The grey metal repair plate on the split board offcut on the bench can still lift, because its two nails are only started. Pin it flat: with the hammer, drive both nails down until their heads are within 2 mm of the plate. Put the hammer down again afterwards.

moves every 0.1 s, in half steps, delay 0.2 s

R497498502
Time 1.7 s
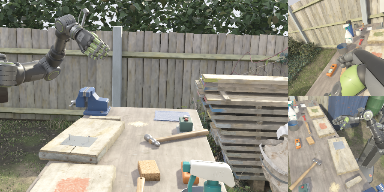C514 R464544608584553514511508401083t516498613i525600610m507602614r489602610l471598591e390574673

hold
Rr499492502l500498501
Rr498467499l501481506
Ri501500500r499447479l502457498
Rr500456457l503451476
Rr501480457l503468463
Rl501490472
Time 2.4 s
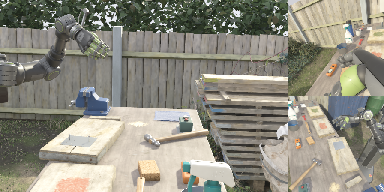C514 R464544608584553514511509401083t516498613i525600610m507602614r487566608l471575597e390574673

Rr500501491l500501488
Rl500501495
R503506501498498501500t500503500i500499500m500498500r500500498l500500497e507510496
R514520503496496505500t500513502i499495502m500494501r500500498e515524490
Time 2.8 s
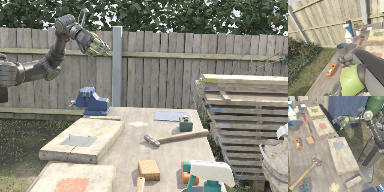C514 R464544608584553514511509401083t516498613i526600610m507602614r488546565l474544560e390574673

R531544504490492511500t500505500i500496501m500495500r500500499e530546476
R548568507486488519500t500507499i500492502m500491499e527558475
R562588507482484524500t500506499i500493502m500490500r500500501e520554475
R570602509480482527500t500509500m500488500
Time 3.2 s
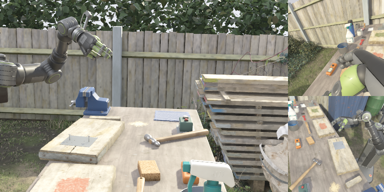C514 R467548609581556514513506401075t516506614i526596611m507598615r488546563l474544558e393579671

R572608508478482529500t500511500i500493501m500489500
R574612507476480530500i500490502m500495500
R573612505476480530500t500502500m500496500
R572614504476480530500t500502500i500499500
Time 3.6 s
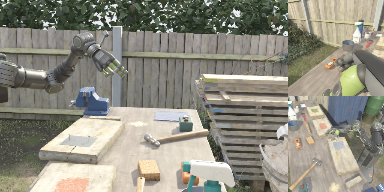C514 R482570610567573514525495403056t516514614i526589613m506584614r488546564l474544558e396589666

R571614499476480530500i500499500
R571614499478480529500
R565608498478480529500i500500501
R558600498480482525500
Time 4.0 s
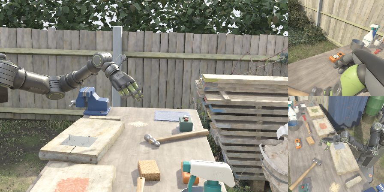C514 R499597610545589507543486411046t516519614i526582613m506580614r488546564l474544558e402597657

R544576498483486518500i500498500
R531554499489490512500
R517526501494494506500
hold
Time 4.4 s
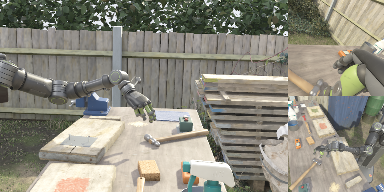C514 R509616609530595500554483418045t516519614i525580614m506580614r488546564l474544558e407598650

hold
R497496502500500500500
hold
R500500500
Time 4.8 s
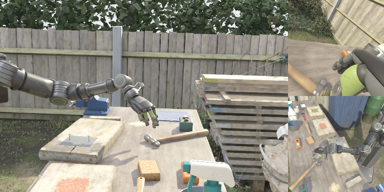C514 R511619609527596499557483420043t516519614i525577614m506580614r488546564l474544558e408598648

R508506505502502499500
R518518510504504500500
R532532520508506497500
R541546523511506498500
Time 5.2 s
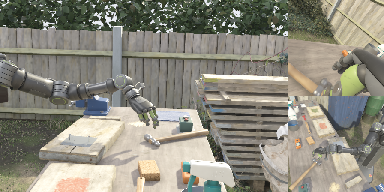C514 R512620610527596499557483419043t516519614i525577614m506580614r488546564l474544558e409598647

R537552521511506498500
R529550515508506497500
R514544510
R503536505503500498500
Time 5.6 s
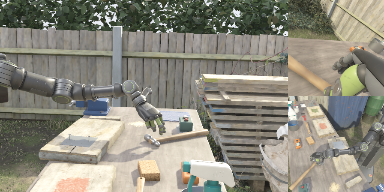C514 R521631615528596504552489415043t516519614i525577614m506580614r488546564l474544558e415593638

R498530501
R497522499
R497514499
R496514500t500501500
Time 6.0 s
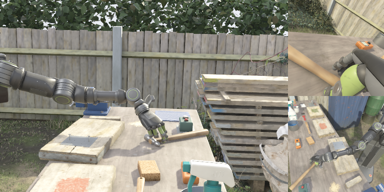C514 R522638615529596506552490415043t516519614i525577614m506580614r488546564l474544558e416594635

R498514501498500501500t499501500
R500514500
Rt498500500
hold
